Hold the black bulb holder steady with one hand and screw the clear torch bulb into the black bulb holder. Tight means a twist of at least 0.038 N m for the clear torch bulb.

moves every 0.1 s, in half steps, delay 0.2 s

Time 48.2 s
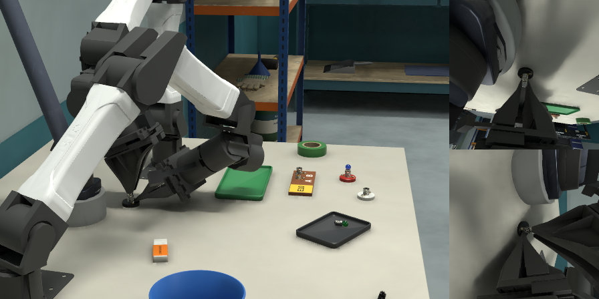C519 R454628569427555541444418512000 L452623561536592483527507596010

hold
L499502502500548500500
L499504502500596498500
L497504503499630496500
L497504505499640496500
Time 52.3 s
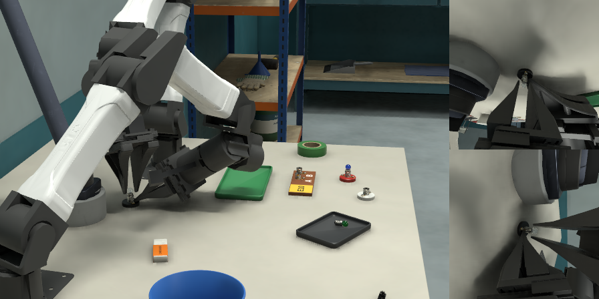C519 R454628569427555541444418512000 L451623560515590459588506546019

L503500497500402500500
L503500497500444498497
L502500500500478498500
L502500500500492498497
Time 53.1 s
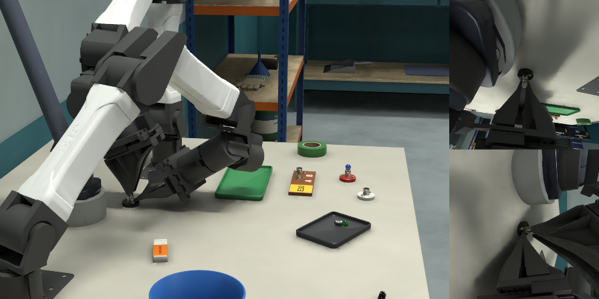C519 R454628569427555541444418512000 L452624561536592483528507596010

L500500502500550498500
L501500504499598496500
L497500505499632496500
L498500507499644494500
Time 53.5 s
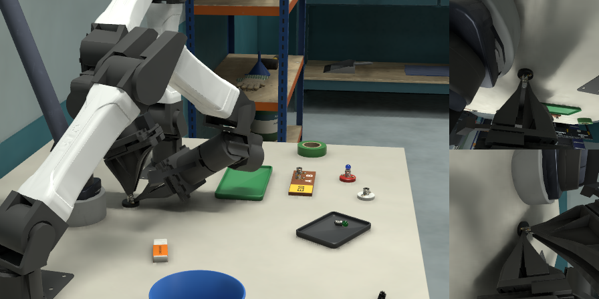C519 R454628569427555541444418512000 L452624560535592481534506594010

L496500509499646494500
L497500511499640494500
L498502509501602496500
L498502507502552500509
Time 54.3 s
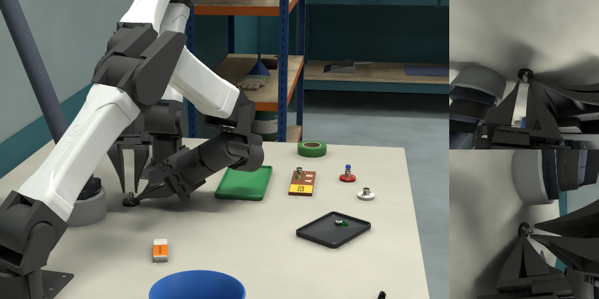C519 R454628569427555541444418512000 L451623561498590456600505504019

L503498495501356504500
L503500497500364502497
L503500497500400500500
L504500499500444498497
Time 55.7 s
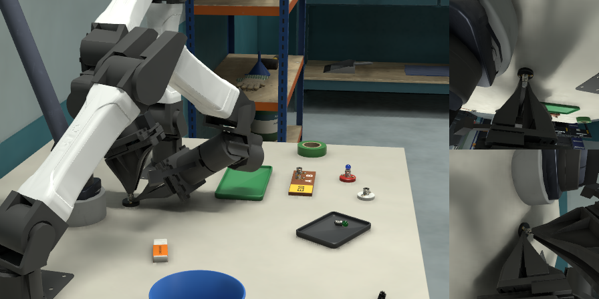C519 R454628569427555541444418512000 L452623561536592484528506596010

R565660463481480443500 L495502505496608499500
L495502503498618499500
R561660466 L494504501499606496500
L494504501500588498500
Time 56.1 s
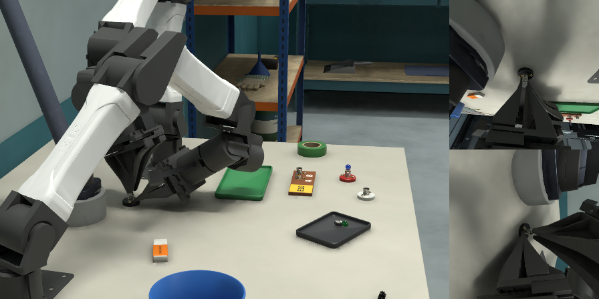C519 R454629568427556539444418512000 L452623561531591473552507585010

L492504502498574500500
L492504502498564500500
L492504500499546502500
R562656470487480443500
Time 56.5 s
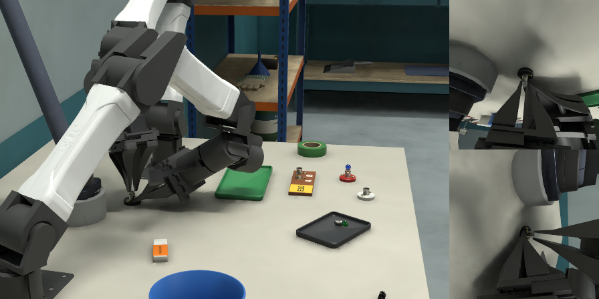C519 R454629567427556539444418513000 L452623562511590458593506537010

R556636477489482451500 L490506501501512504500
R544614485493486458500
R535590491496488468500
R528570497499492473500
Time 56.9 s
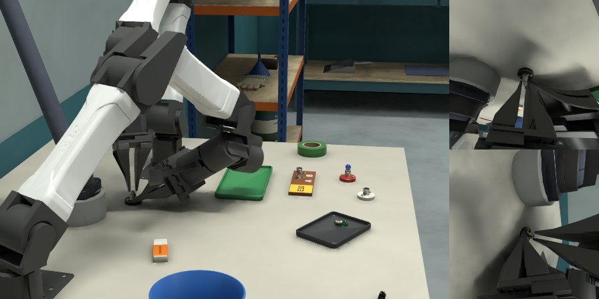C519 R454629567427556539444418514000 L452623562504590456598505520010

R524566498500492475500
R526566497
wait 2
R520546499503494481500 L495504497499504502500
R515524500507496486500 L499502494
R506508500508496492500 L500502494498506500500
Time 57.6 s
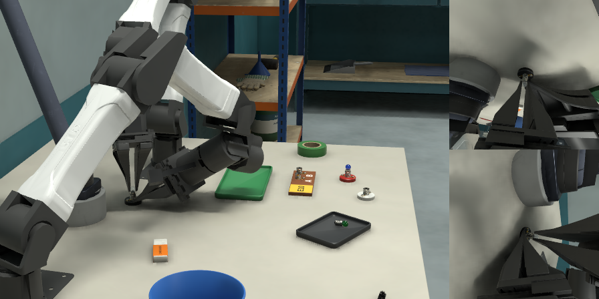C519 R454628568427556540445418513000 L452623562504590456598505520010

R502494501509498494500 L502502493
R511488495 L502498493
R525482492505498495500 L501496496498498500500
R539472484502502491500 L499494496498478500500
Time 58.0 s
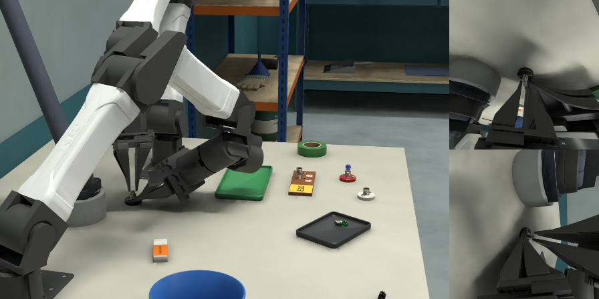C519 R454627568427554541445417513000 L453623561504590456598504517010

R550458479499508490500 L499492496500450502500
R553456472495516487500 L499494496501418504500
R554458468492524485540 L501496498501394506500
R549460467490528484540 L504500499501380506500
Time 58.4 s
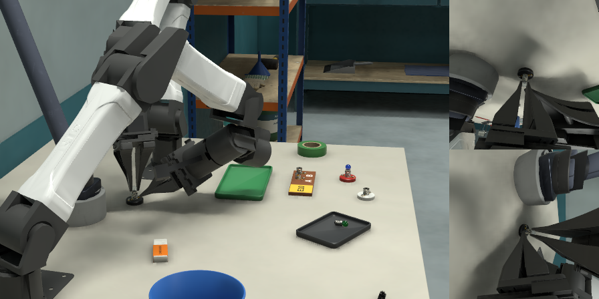C519 R458624565428556542443418512000 L453622561507590457597505524010

R544464470490528486540 L504500499501378504500
R539468474491524488521 L504502499501396504500
R536472478493520489500 L502504500500420502500
R530478482494518491500 L502508501502452500500
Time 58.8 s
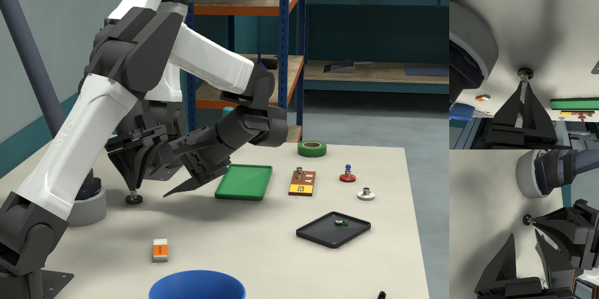C519 R468617559441565548439425526047 L453622562529592473557506582010

R524482488496514491500 L504510499
R515488492 L502508500
R507492496
R503496497
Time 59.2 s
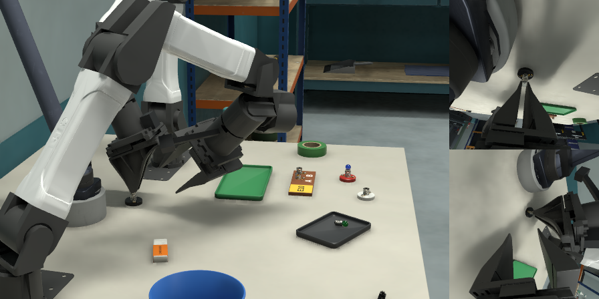C519 R473613556450569551439429535051 L453624562535593486524506597010

hold
L504506499500500498509
R502496500500502498500
L502500501
L503468505502504500500
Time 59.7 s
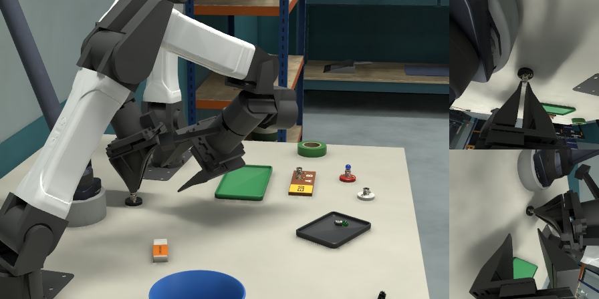C519 R474612556451570552438430536051 L453624562535592485524506597016

L507434511500508500500
L512404515498514500500
L519398526496518501531
L523414531498518500500
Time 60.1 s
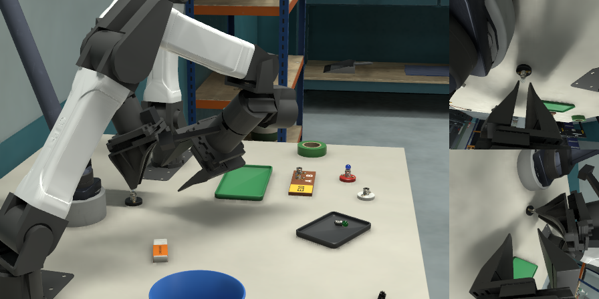C519 R474612556451570552438430537051 L454620563536592486526505597019

L523434531500516498500
L516460521
hold
L503492503500502500500
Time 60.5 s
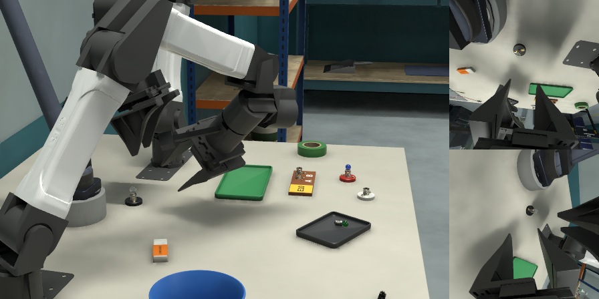C519 R474612556451570552438430537051 L457605567534592481535507593050

hold
hold
hold
hold
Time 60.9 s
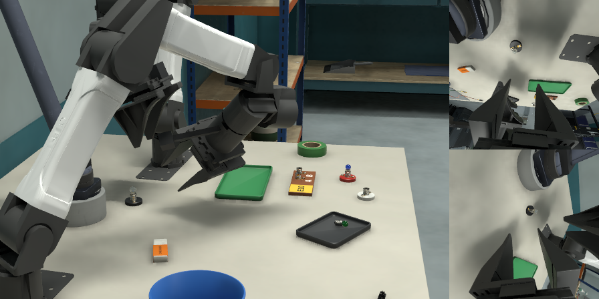C519 R474612556451570552438430537051 L458603569534592481537506593050

hold
hold
hold
hold
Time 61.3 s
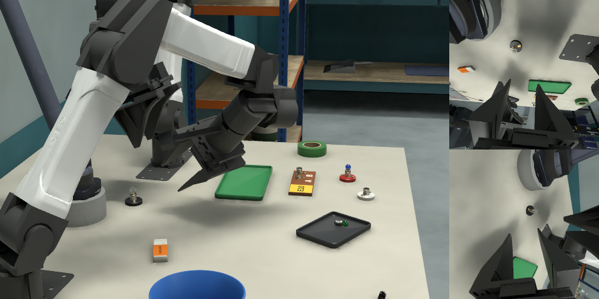C519 R474612556451570552438430537051 L458603569534592481537506593050

hold
hold
hold
hold
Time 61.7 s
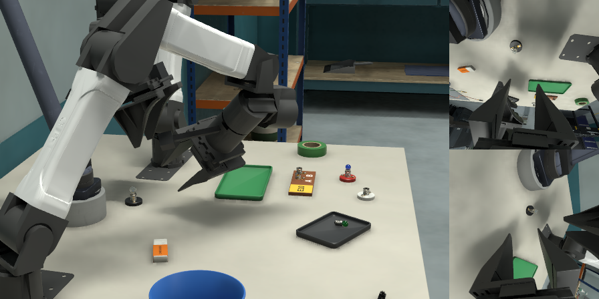C519 R474612556451570552438430537051 L458603569534592481537506593050

done
